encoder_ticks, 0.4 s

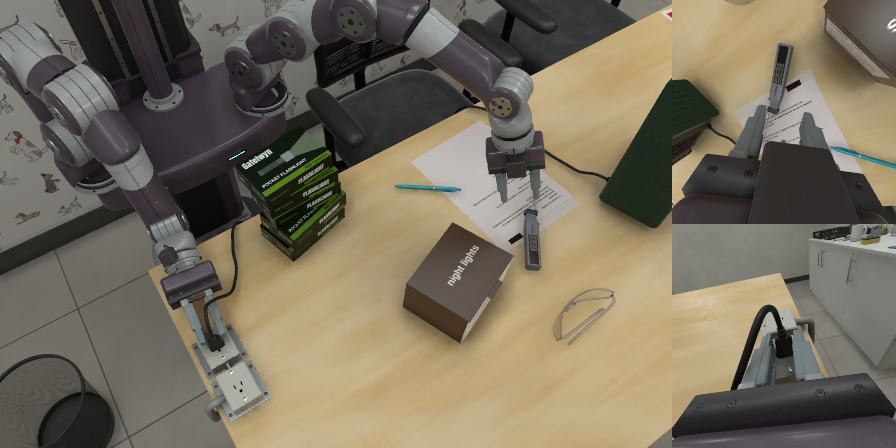R joints -16 -15 93 88 25 -63 172, 487 -148 55, 97 -10 -24, -10 -99 3, 25. L joints 28 47 -2 68 0 48 -68, 579 461 124, 29 15 -95, -61 -73 -30, 46. Torso joints 527. Camera 944 -144 954, -49 28 -83, 53 85 -3
1861,1882,3105,3045,2327,1328,4010,25,2362,2577,2027,2823,2045,2598,1272,46,527

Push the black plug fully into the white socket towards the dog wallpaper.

1859,1876,3104,3047,2331,1341,4002,15,2362,2579,2025,2822,2045,2600,1271,46,527
